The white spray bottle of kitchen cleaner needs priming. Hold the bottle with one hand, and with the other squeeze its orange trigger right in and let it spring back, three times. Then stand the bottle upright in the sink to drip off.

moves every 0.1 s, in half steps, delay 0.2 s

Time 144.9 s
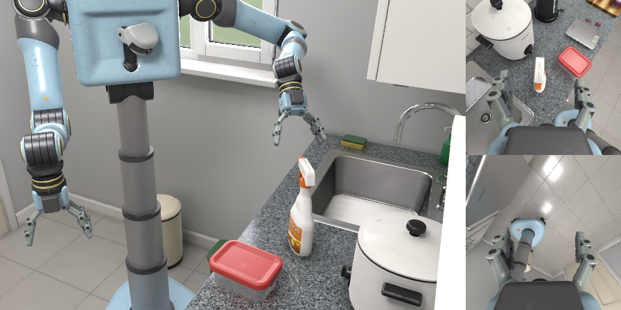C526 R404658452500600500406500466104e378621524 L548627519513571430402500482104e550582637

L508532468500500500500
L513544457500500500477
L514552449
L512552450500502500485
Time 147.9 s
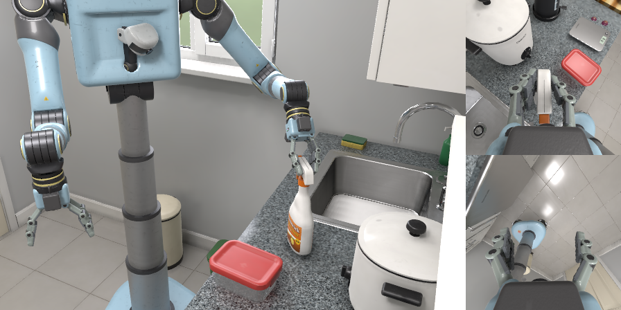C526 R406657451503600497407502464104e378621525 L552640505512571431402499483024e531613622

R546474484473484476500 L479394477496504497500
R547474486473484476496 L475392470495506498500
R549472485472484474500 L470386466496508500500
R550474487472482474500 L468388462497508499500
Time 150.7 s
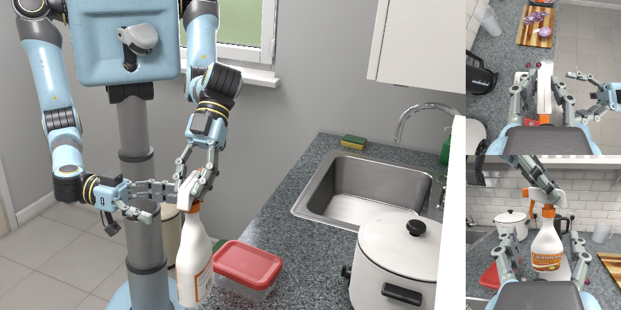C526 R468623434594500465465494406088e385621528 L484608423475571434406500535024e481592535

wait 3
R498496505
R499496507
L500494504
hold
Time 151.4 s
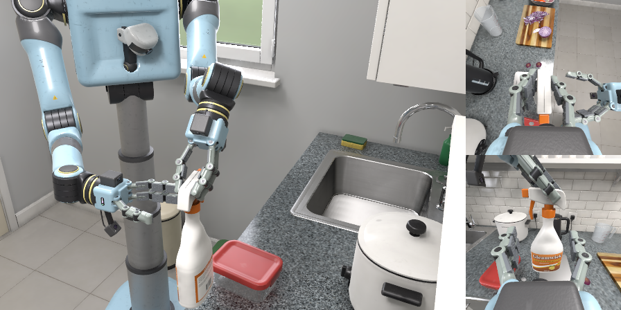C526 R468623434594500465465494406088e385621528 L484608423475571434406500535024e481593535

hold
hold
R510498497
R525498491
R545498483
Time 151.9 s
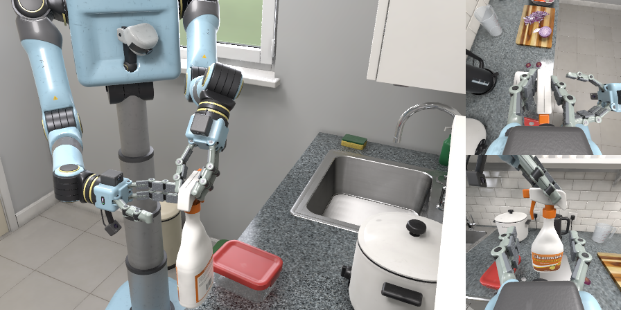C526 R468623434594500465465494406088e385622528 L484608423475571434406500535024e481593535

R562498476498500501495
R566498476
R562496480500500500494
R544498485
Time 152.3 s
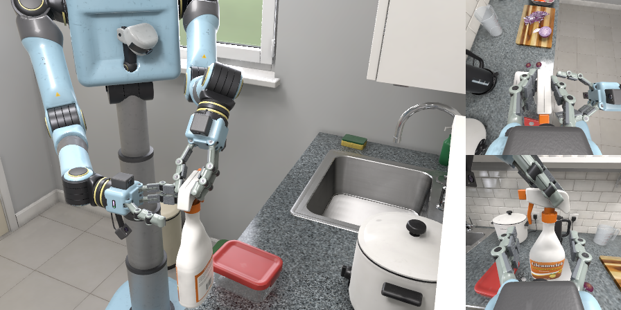C526 R476623431594500465465493406088e390617523 L484608423476571434406500535024e481593535

R527498492
R512500498
hold
hold
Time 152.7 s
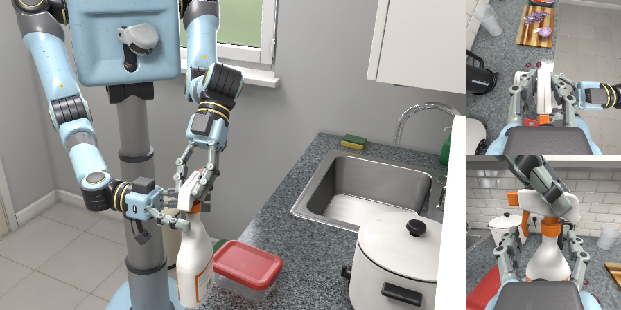C526 R486623427594500465466493406082e396609517 L484608423475571434406500535024e481593535

R498498501500500500460
R499498503500500500460
R499496503500500500460
R497496504500500500460
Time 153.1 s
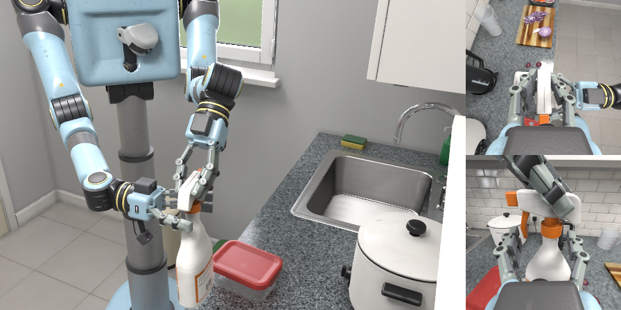C526 R486623427594500465465493406079e397608516 L484608423475571434406500535024e481593535

R496498500500500500460
R498496501500500500490
R500496504502500499490
R500496504502500499490
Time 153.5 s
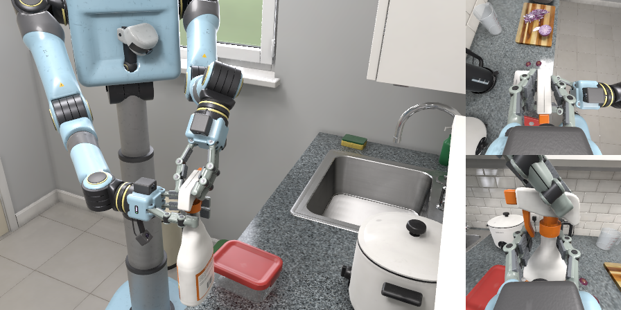C526 R486623427594500465465493406044e397608516 L484608424476572435406500535024e481592535

R500496504502500499490
hold
hold
hold
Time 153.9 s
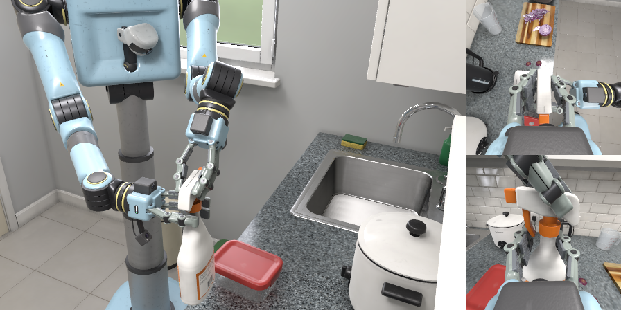C526 R486623427594500465466492406043e397608516 L484608424476572435406500535024e481592535

R499496503504500498534
hold
R498498501 L500496504
hold
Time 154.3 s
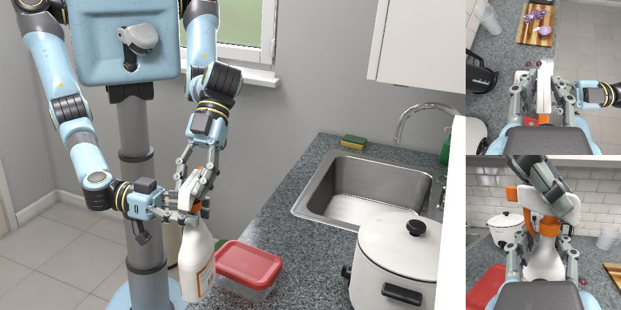C526 R486623427594501466466492406047e397608516 L484608423476571434406500535024e481592535

hold
hold
R499498503500500500460
R499498503500500500460
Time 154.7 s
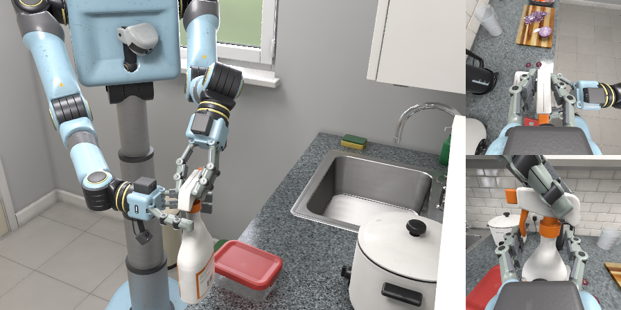C526 R486623427594500466466493406076e397608516 L484608423475571434406500535024e481593535

R499498503499500498460
R499498503499502498460
R497498499500502500460
R498494501500500500490
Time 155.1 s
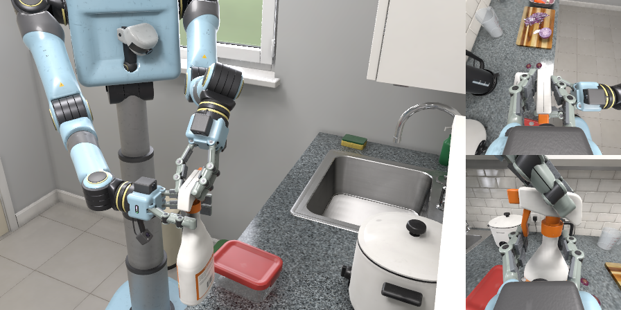C526 R487623427594500466466493406056e397608516 L484608423475570433406500535024e481593535

R499496503500500500490
R499496503502500499490
R500496504502500499490
hold
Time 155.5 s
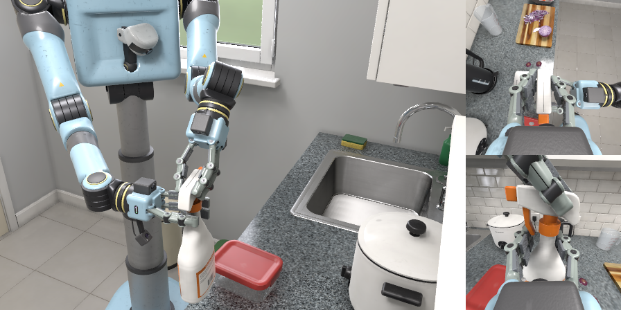C526 R486623427594500466466492406042e397608516 L484608423476571434406500535024e481592535

hold
hold
R499496503504502498535
hold
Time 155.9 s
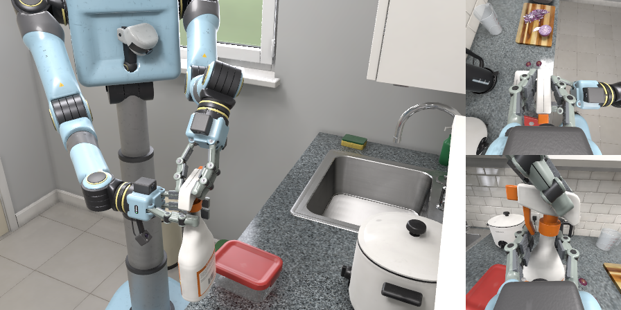C526 R486623427594500466466492406041e397608516 L484608424476572435406500535024e481592535

hold
hold
R498500501500500500500
hold
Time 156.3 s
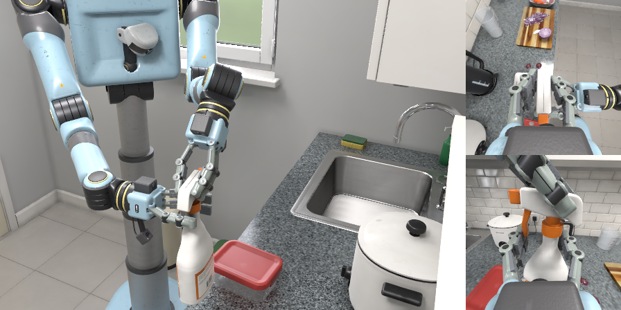C526 R486623427594500465465493406067e397608517 L484608423475570433406500535024e481593535

hold
hold
R499498503500500500460
R499498503500500500460
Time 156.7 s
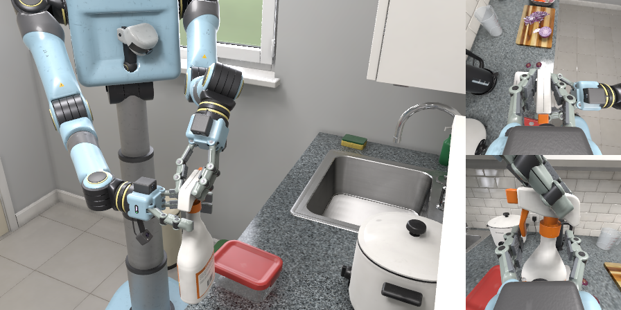C526 R486623427594500465465493406076e397608517 L484608423475571434406500535024e481593535

R499498503500500500460
R499498503500500500460
R497498499500500500460
R498494501500500500490
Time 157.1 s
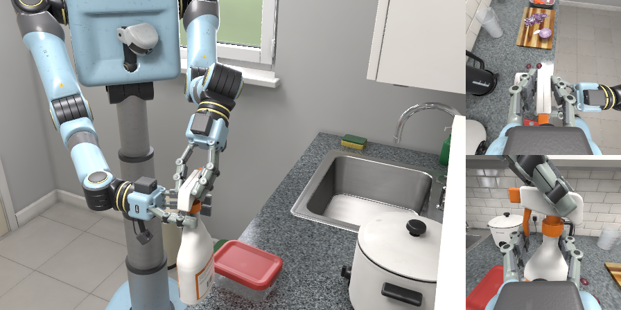C526 R486623427594500465466493406053e397608517 L484608423475570433406500535024e481593535

R499496503502500499490
R500496504502500499490 L499496503498500501500
R500496504501500497490
R499496503
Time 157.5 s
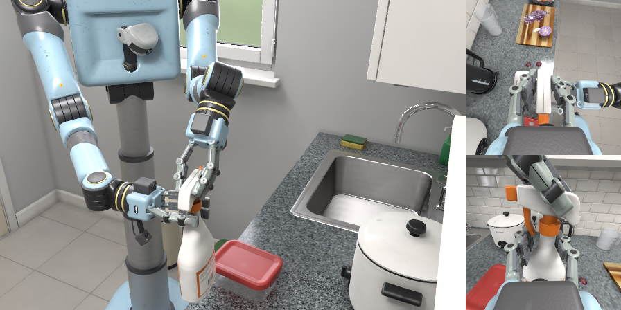C526 R486623427594501466466493406042e397608516 L484608423476571434406500535024e481592535

hold
hold
R499496503
hold
hold
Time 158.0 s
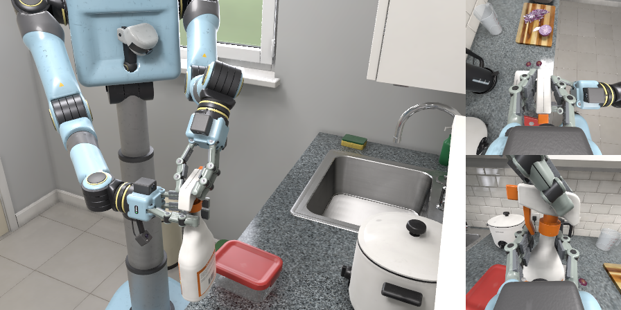C526 R486623427594500466466492406041e397608516 L484608423476572435406500535024e481592535

hold
hold
R501494502
hold
hold
R499494503504500498540
R499494503504500498540
R497496499502502499535 L498498505
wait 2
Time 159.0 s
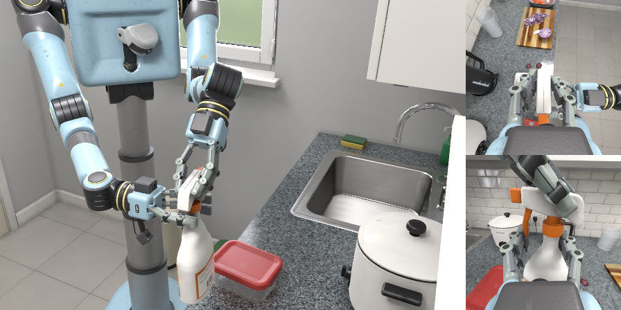C526 R487622427594500466466493406064e397608516 L484608423475570433406500535024e481593535

hold
R492500507
R479500511
R453500518
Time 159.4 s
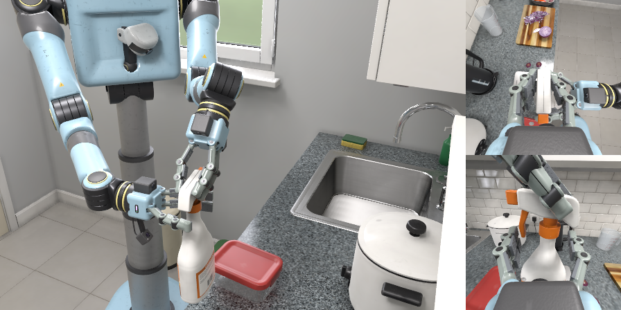C526 R486622427594500465465493406084e397608516 L484608423475571434406500535024e481593535

R424498527
R401498535 L502492508500498500500
R387498536 L506492515500494500500
R387498531 L517490527500490500500
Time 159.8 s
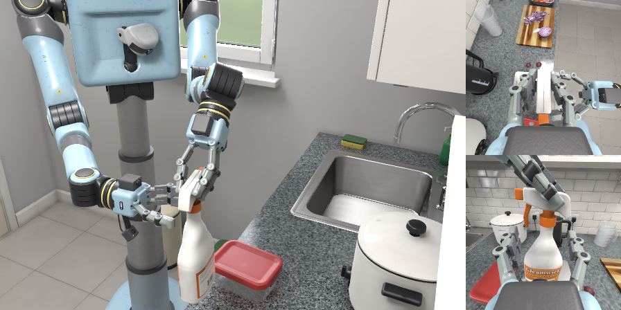C526 R476623430594500465465493407084e392615522 L484608423475571434406500535024e481593535

R391498525 L531488540500484500500
R408498520 L548484556500474500500
R435498515 L561484571499466498500
R464498508 L570482583499462498500
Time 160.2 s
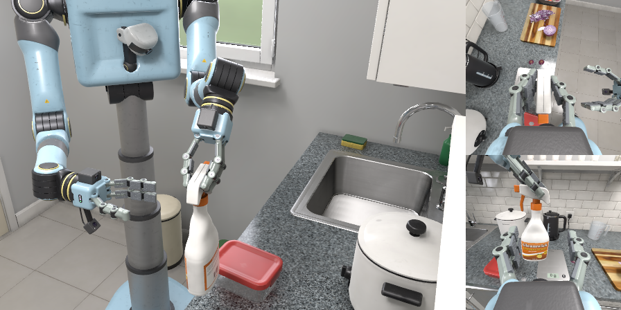C526 R454623435594500465465493407084e376625530 L489607429481571432404499527024e481597538

L575482589498460501500
L578480590498460501500
R499498503 L578482590500458500500
R499498503 L576482591499458498500
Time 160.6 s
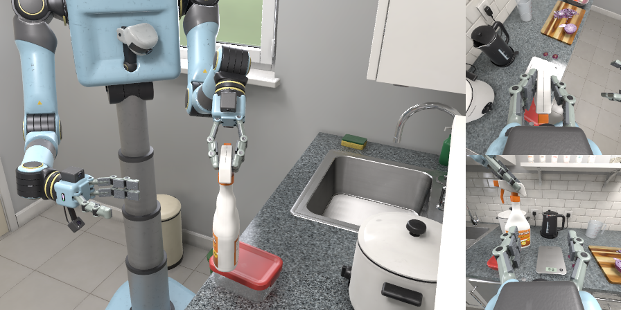C526 R447623437594500465466493406084e369626532 L502604445499571430400500501024e481607546

L574482592500458500500
L575480593499458498500
L577480592500458500500
L577482592499458498500
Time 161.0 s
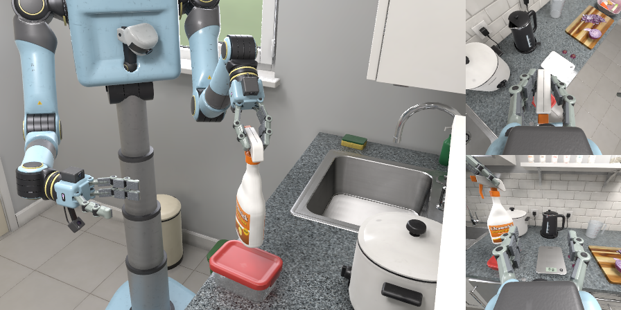C526 R447623437594500465466493406084e369626532 L517601462518571432404500473024e484614554

L575482593499458498500
L575484593499458498500
L575488593500458500500
L577494592500456500500
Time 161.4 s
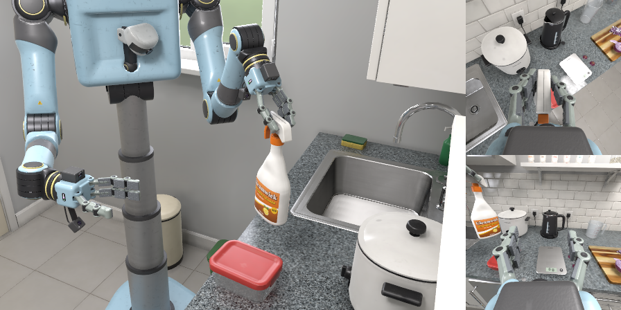C526 R447623437594500466466493406084e369626532 L532598480537571440415500448024e492618561

L576504595501456497500
L575516593501458497500
L574528594502458499500
L574532594502458499500
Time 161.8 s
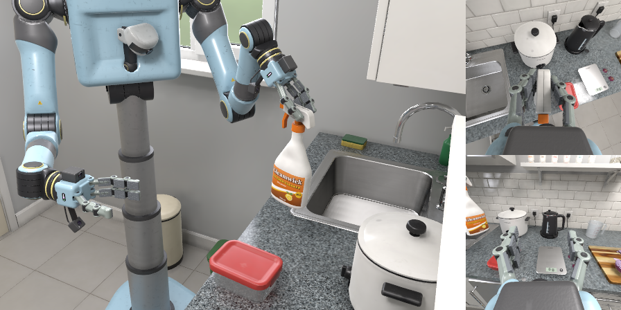C526 R447623437594500465466493406084e369626532 L547598498552571452433499425024e505620571

L572536595504458498500
L572536595504458498500
L569536595503460501500
L569536595502460499500
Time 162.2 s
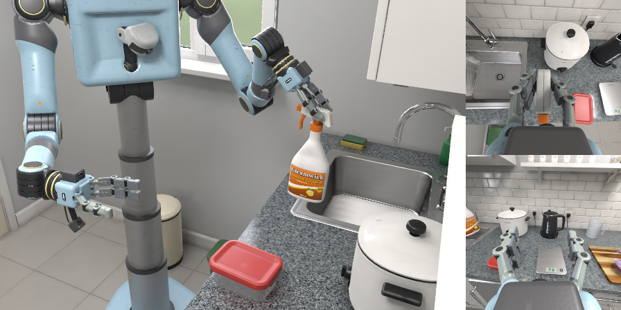C526 R447623437594500465466493406084e369626532 L562606517564570469457499410024e520620590

L569534595502460499500
L569536595504458498500
L568534593503458501500
L568536593503458501500
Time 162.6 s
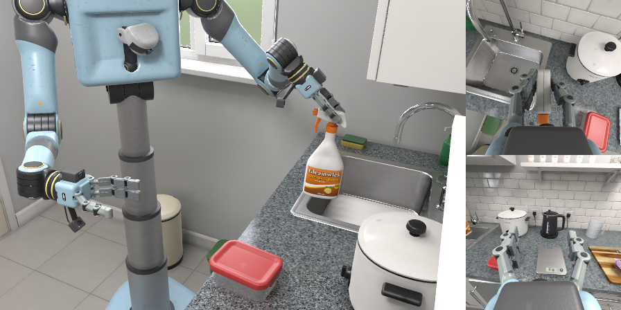C526 R447623437594500465466493406084e369626532 L576614535570570487483499401024e534612611

L566534594503460501500
L563536591504462500500
L559540584503464501500
L549550569503468501500
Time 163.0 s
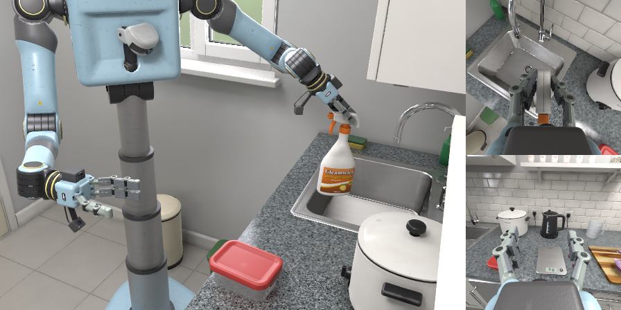C526 R447623437594500465466493406084e369626532 L590622553570571507511499401024e545596626

L537562555502474499500
L520576537501482502500
L508588519499492503500
L500598504
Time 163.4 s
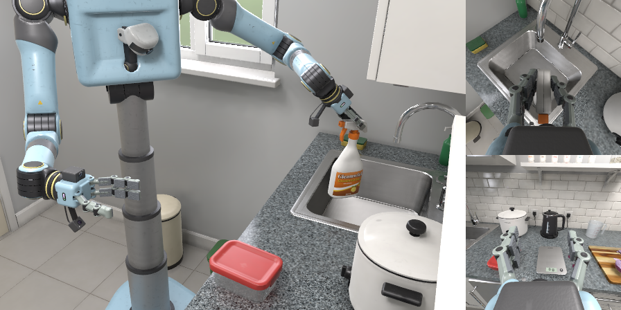C526 R447623437594500465465493406084e369626532 L601634567568570522532500405024e547591632

L495604498
L493602495499500503500
L491600496
L493592495
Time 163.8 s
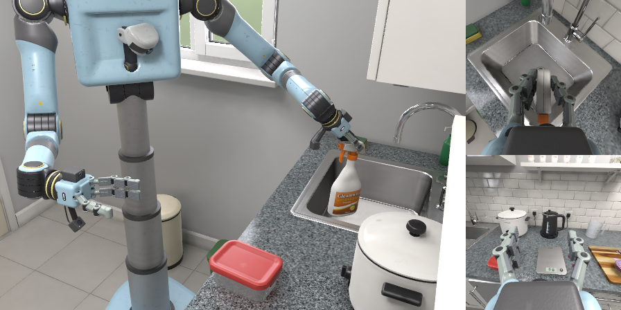C526 R447623437594500465465493406084e369627532 L602654569567570524534500406024e538605630

L491582496
L493566495
L493550495
L494530494
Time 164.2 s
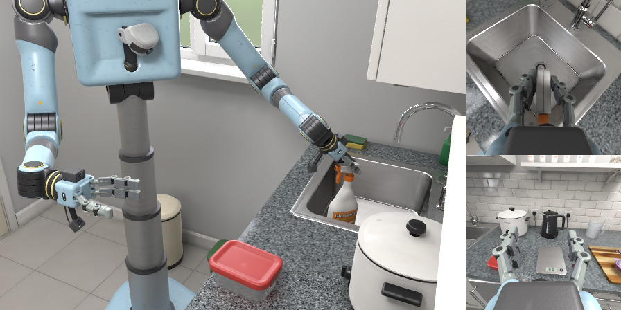C526 R447623437594500465465493406084e369627532 L602673569567570524535500406024e528615624

L493514495
L494504497
hold
hold
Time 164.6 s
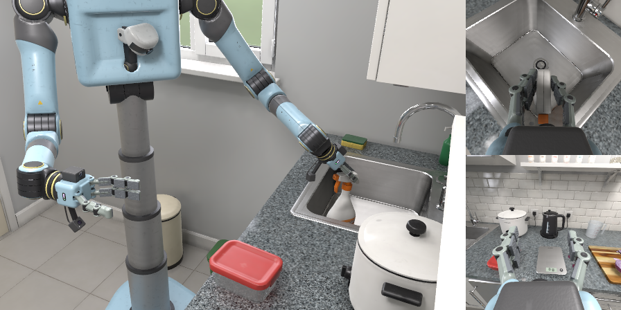C526 R447623437594500465465493406084e369627532 L602680568566571524534500406024e524619621

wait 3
R496500500 L496494497
R496502500
hold
R497500499
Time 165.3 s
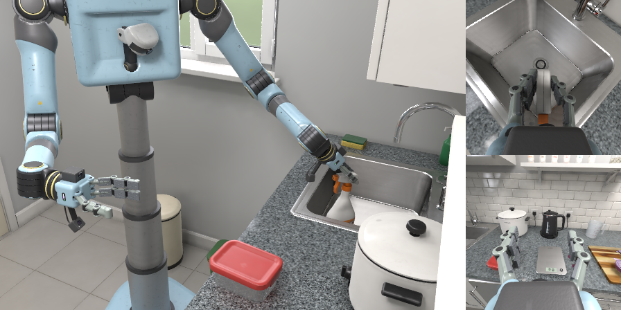C526 R447623437594500465465493406084e369626532 L601680568566571524534500406024e524619621

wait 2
L497496499
L497502499
L497506499
L496508500
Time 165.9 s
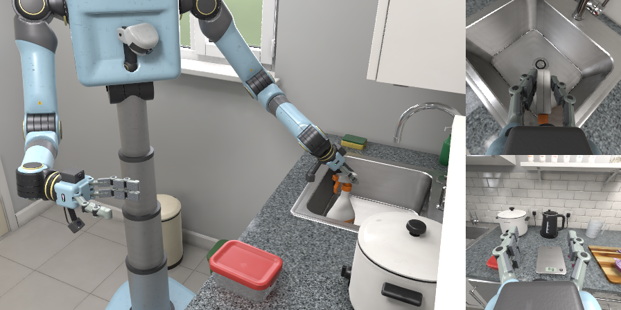C526 R447623437594500465465493406084e368626532 L601681568566571524534500406024e524619621

L496506500
L496508500
L497508499
L497508499
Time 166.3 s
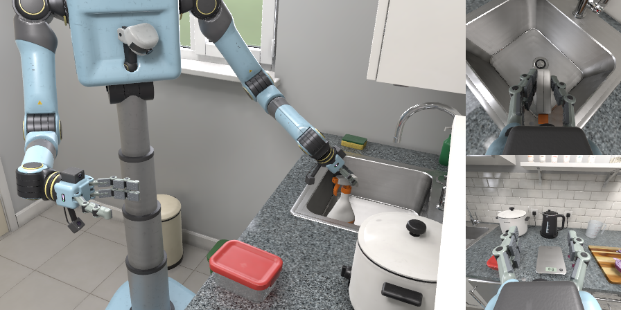C526 R447623437594500465465493406084e368626532 L601683568567571524534500406024e523620620

L497494499
hold
hold
hold
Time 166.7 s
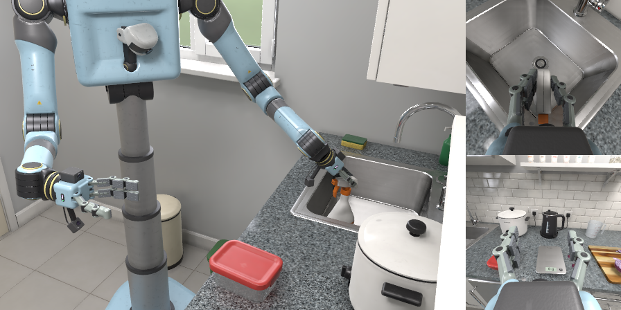C526 R447623437594500465465493406084e368626532 L601684568567570524534500406024e522620619

hold
hold
L500498500500500500535
hold
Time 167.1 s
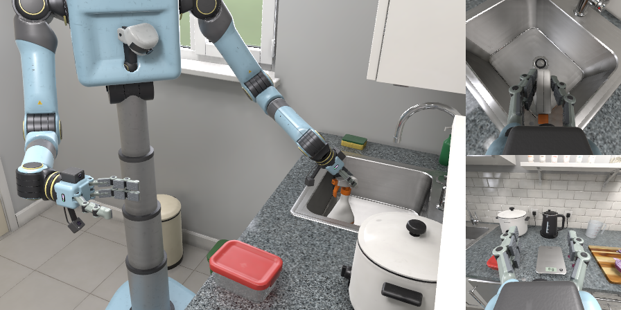C526 R447623437594500465465493406084e368626532 L601684568567571524534500406024e523620619

hold
hold
hold
hold
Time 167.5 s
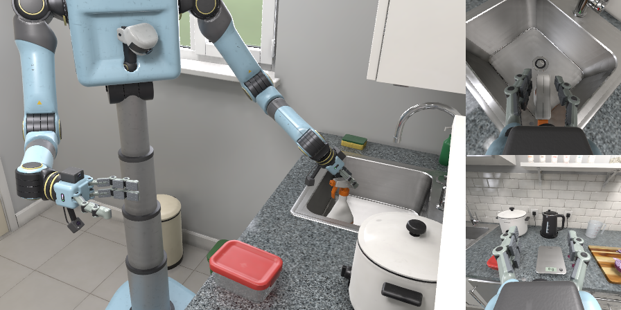C526 R447623437594500465465493406084e368626532 L601684568567571524534500406051e523620619

L498500501500500500510
L494494501
L487484498
L476464493
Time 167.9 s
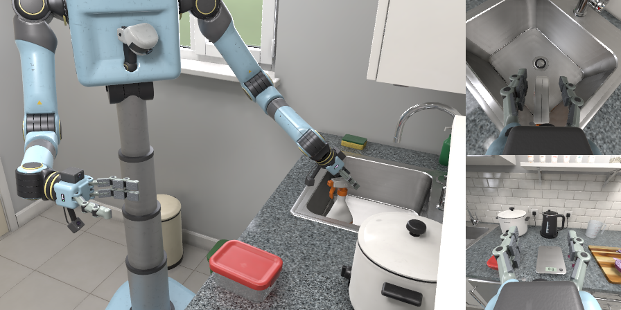C526 R447623437594500465465493406084e368626532 L601684568567571524534500406061e523620619

L462448489
L447434490
L436428496
L429426507
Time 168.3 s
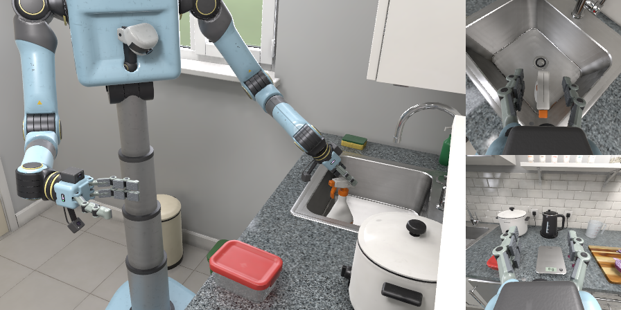C526 R447623437594500465465493406084e368626532 L597678566567571524534500406070e523620622

L425428518
L436444521
L456462515
L477480508
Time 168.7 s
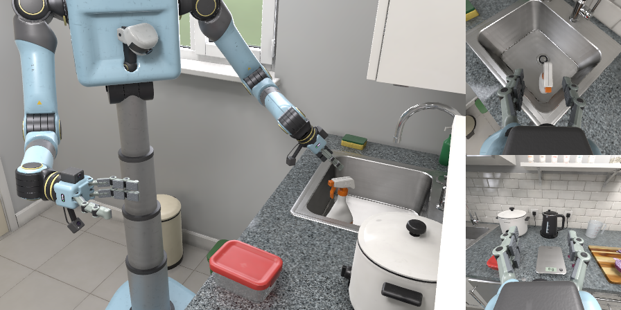C526 R447623437594500465466493406084e368626532 L583664567567571523533500406070e522618630

hold
hold
hold
hold
